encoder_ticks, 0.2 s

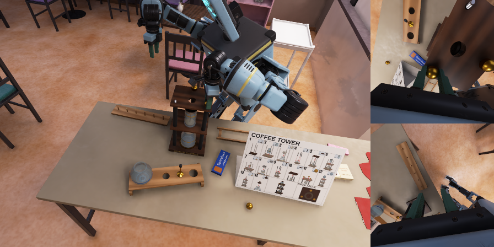R joints 146 42 -91 103 -63 103 -61, 446 -199 388, -1 -1 -100, -82 -58 1, 42. L joints 145 54 -90 116 115 -103 38, 407 247 362, 1 0 -100, -45 -89 0, 28. Torso joints 411. Base. Camera 881 766 993, -38 -55 -74, -85 52 5
3710,2528,1011,3225,1328,3225,1353,42,3695,2664,1026,3365,3362,877,2479,28,411,0,0,2048

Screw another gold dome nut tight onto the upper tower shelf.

3711,2528,1012,3225,1328,3226,1353,42,3658,2662,1070,3362,3354,854,2181,23,411,0,0,2048
